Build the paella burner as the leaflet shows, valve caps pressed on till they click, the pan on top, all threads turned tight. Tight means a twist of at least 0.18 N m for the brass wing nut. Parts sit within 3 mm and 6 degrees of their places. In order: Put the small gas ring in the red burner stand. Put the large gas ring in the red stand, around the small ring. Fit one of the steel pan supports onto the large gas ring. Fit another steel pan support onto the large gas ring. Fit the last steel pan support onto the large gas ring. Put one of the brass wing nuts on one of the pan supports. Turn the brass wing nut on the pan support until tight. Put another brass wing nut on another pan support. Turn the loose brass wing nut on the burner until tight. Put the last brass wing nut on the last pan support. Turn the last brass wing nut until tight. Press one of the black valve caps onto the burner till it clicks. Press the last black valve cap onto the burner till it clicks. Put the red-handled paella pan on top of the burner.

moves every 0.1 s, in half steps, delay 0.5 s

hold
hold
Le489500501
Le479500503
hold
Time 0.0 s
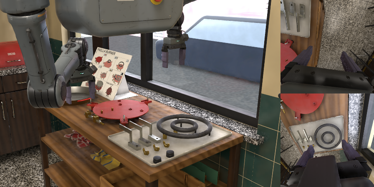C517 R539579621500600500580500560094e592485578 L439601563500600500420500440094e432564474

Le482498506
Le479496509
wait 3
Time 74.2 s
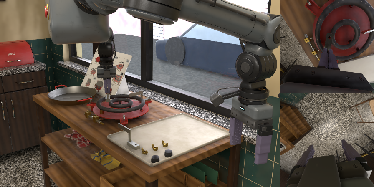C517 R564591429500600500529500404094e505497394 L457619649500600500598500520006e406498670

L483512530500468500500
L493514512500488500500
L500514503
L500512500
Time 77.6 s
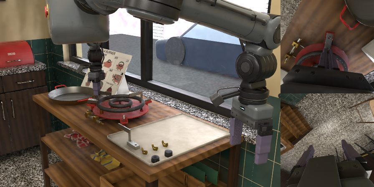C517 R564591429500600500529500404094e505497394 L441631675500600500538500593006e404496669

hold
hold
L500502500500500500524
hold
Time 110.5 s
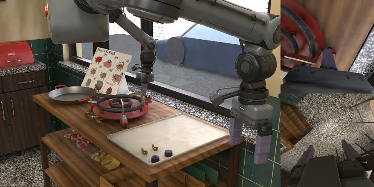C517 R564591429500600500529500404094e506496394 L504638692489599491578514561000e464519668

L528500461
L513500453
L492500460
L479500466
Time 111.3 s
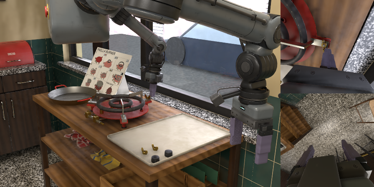C517 R564591429500600500529500404094e505497394 L516638686489599492578514561000e474520664

L470500535
L481500539
L496500533
L504498524
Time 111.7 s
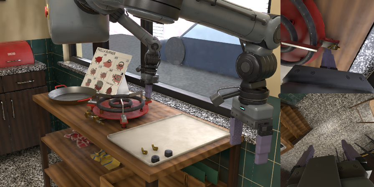C517 R564591429500600500529500404094e505497394 L509638683489599492578514560000e467519667

L502494510
L500488500
L498484496
L503482497501500498526
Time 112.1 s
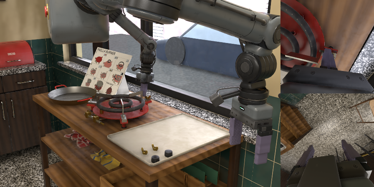C517 R564591429500600500529500404094e505497394 L504638690489599491578514560000e464518668

L516486493506500492500
L529494488512500486500
L529498488510500485500
L522498490507500488500
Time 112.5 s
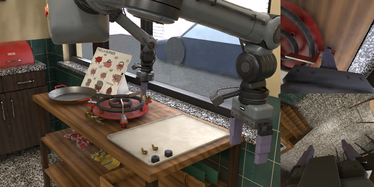C517 R564591429500600500529500404094e505497394 L504636692489599491578514561000e464518668

L511498496505500494500
hold
hold
hold
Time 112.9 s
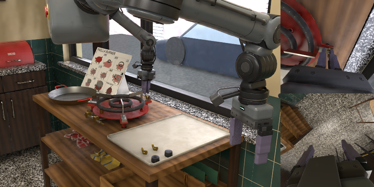C517 R564591429500600500529500404094e505497394 L508634690496600497579505561020e460515670

L500506500
L500514500
L500524500
L500532500
L498528499
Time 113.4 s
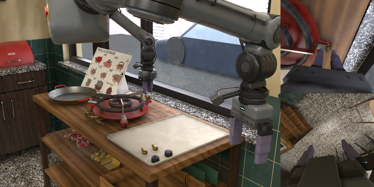C517 R564591429500600500529500404094e505497394 L511633689500600500579500561026e458515671

L500516500
L502506501
hold
hold
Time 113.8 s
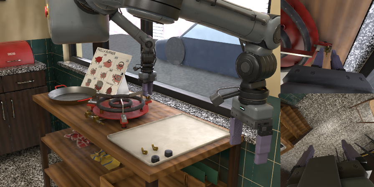C517 R564591429500600500529500404094e505497394 L511637689500600500579500561026e459516671

L498500499500500500474
hold
hold
hold
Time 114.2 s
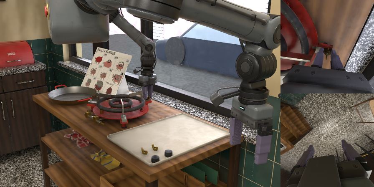C517 R564591429500600500529500404094e505497394 L511640689500600500579500561026e461519669

hold
hold
L500500500500508500500
L500500500500542500500e510488501
L500500500500580500500
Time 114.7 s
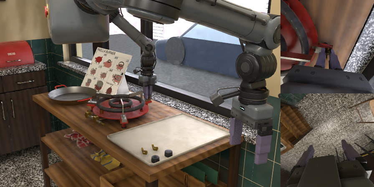C517 R564591429500600500529500404094e505497394 L511640689500600500579500561016e460519669

L500500500500596500500
L500500500500598500500
L500500500500600500500
L500500500500600500500
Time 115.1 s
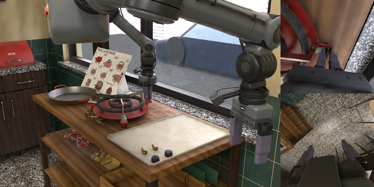C517 R564591429500600500529500404094e505497394 L511640689500600500587500549016e461518669

L500500500500600500500e501494498
L500500500500600500500e496500499
L500500500500600500500
L500500500500600500500e497500500
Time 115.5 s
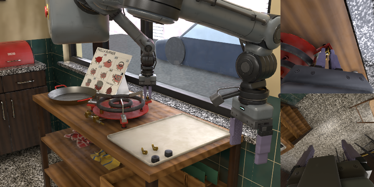C517 R564591429500600500529500404094e505497394 L511641689500600500599500487016e463516669

L500500500500600500500
L500500500500596500500e497504500
L500500500500578500500
L500500500500560500500
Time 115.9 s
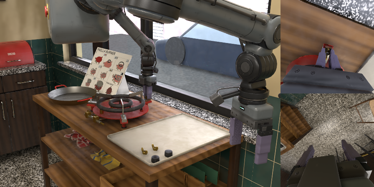C517 R564591429500600500529500404094e506497394 L510641689500600500563500422016e464515669

L501500498500554500500e497500500
L501500498498550499500
L500500500498550499500
L500500500500548500500e496500499
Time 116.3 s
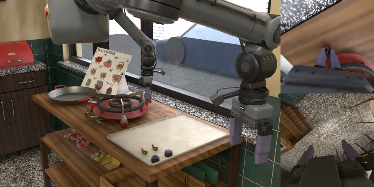C517 R564591429500600500529500404094e505497394 L510641689500600500495500400016e464515669

L500500500500532500500
L500500500500486500500e503496500
hold
hold
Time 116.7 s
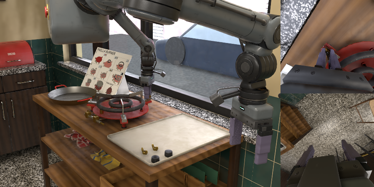C517 R564591429500600500529500404094e505497394 L510641689500600500453500412015e465515669

hold
hold
L500500500500496500511
hold
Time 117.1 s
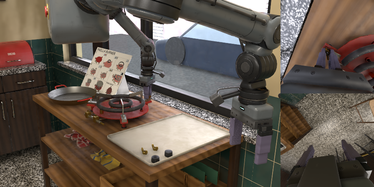C517 R564591429500600500529500404094e505497394 L511641689500600500450500414015e465514669

L500500500500498500500
hold
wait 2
L500498500
L500494500
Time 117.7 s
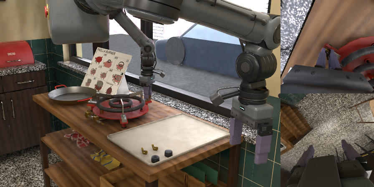C517 R564591429500600500529500404094e505497394 L511641689500600500451500413015e465514669

L500482500
L500466500e478484510
L500454497500498500500e468480513
L499448492500494500500
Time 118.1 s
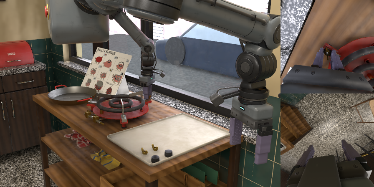C517 R564591429500600500529500404094e505497394 L511641689500600500451500413026e465515669

L502454470500482500506
L502470439499464502500
L500486409499446502500
L501496389500432500500
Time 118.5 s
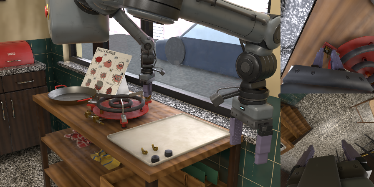C517 R564591429500600500529500404094e505497394 L511637689500600500451500413026e462512671

L502500379500426500500
L503500378500426500500
L503500378500426500500e525514492
L500500378497424500500e533518489
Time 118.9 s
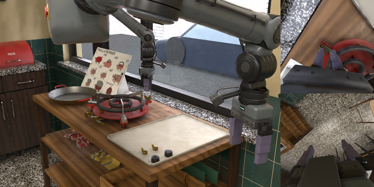C517 R564591429500600500529500404094e505497394 L511627682500600500465500406026e456508673

L502500379497424500500e538524485
L500502378500424500500e545530480
L500500378500424500500
L503500378499424502500
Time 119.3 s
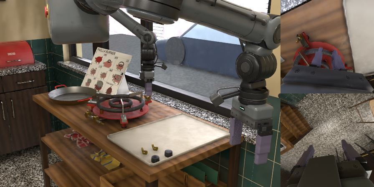C517 R564591429500600500529500404094e505497394 L511626657500600501518501402032e455510673

L502500379499424502500
L503500378500424500500
L502500379500424500500e571544440
L502500379500424500500e572544430
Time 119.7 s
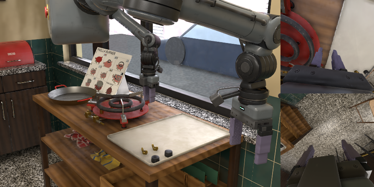C517 R564591429500600500529500404094e505497394 L511626626500600500573500432032e467517668

L500500378500424500500e577534421
L502500376499424502500e589512410
L506504387499432502500e584502406
L507514407500444500500e565504413
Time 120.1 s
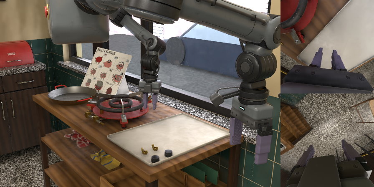C517 R564591429500600500529500404094e505497394 L511626603500600500597500475032e477525660

L509528430500460500500e538516430
L514544455500478500500e515526450
L516550474500492500500
L516546484
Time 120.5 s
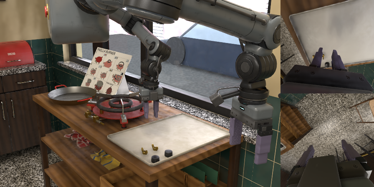C517 R564591429500600500529500404094e506497394 L511626575500600500595500532032e495532643

L513536490
L507522495
L503508497
hold
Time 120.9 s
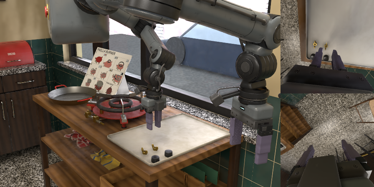C517 R564591429500600500529500404094e505497394 L514634559500600500580500560032e504537625

hold
L499504502
L497508500
L494518501
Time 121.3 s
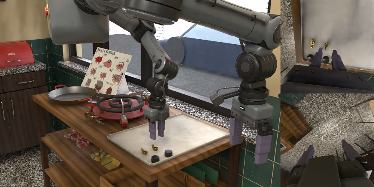C517 R564591429500600500529500404094e505497394 L516640556500600500580500560032e504539622

L493528499
L493534499
L496534499500502500500
L497534500
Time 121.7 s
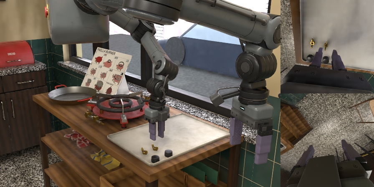C517 R564591429500600500529500404094e505497394 L516641557500600500580500560032e503540622

L497532500
L500522500
L501510498
L500504500
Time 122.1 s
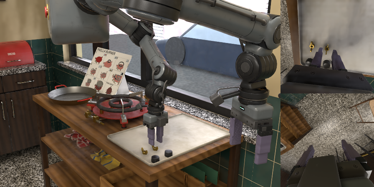C517 R564591429500600500529500404094e505497394 L515647556500600500580500559032e502542621

hold
L500500500
L501500498500500500468
hold
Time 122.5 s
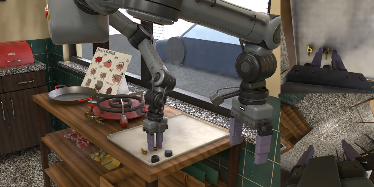C517 R564591429500600500529500404094e505497394 L514653556500600500581500559032e501545619

hold
hold
hold
hold
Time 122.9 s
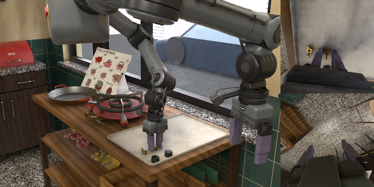C517 R564591429500600500529500404094e505497394 L514653556500600500581500559032e500546619

hold
hold
L500492500
L500478500e508486506
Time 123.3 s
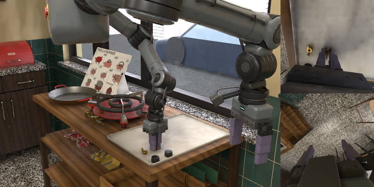C517 R564591429500600500529500404094e505497394 L514654556500600500581500559016e500546619

L500450500e513474513
L500424500e515466520
L500406503e518458523
L498400506500498500500e520452522
L487412518502494501500e515450528
L475432536502488501500e501456543
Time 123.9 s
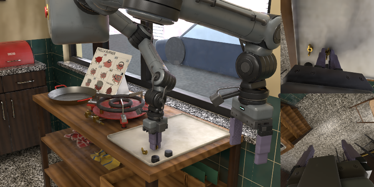C517 R564591429500600500529500404094e505497394 L514651556500600500581500559016e501544620

L456460562500478500500e473474566
L439484585500472503500e447488589
L431496598500468503500e428490596
L429500600500466500500e414486597
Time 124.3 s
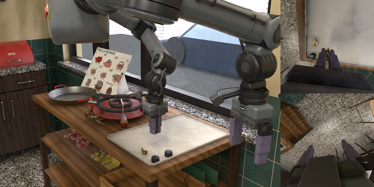C517 R564591429500600500529500404094e505497394 L514632557501600500581500559016e505535625

L429502600500466500500
L429502600500466500500
L431500598500466500500
L429500600500468500500
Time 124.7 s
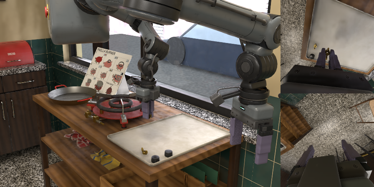C517 R564591429500600500529500404094e505497394 L506622570500600500571500571016e500529639

L429502600500468500500
L429500600500466500500e353442541
L431500601500466500500
L431500601500466500500
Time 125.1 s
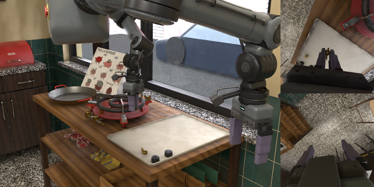C517 R564591429500600500529500404094e505497394 L490622592500600500550500587016e478525660

L429500600500466500500
L431500601500466500500
L431500601500466500500
L431500601501466498500
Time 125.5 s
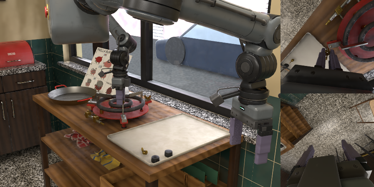C517 R564591429500600500529500404094e505497394 L475622614500600500527500596016e446515673

L431500601501468498500e425458471
L431500598500468500500e436466470
L431500598500466500500e455476476
L433502595502468501500e469482482
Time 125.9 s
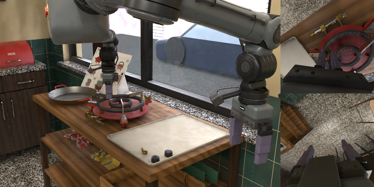C517 R564591429500600500529500404094e505497394 L458622639500600500497500600016e412498672

L442508582502472501500e481492489
L456520562500478500500
L478534536500488500500
L491544514
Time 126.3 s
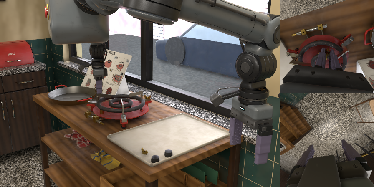C517 R564591429500600500529500404094e505497394 L444622659500600500475500597016e400492667

L497544503
L500538500
L500524500
L500512500
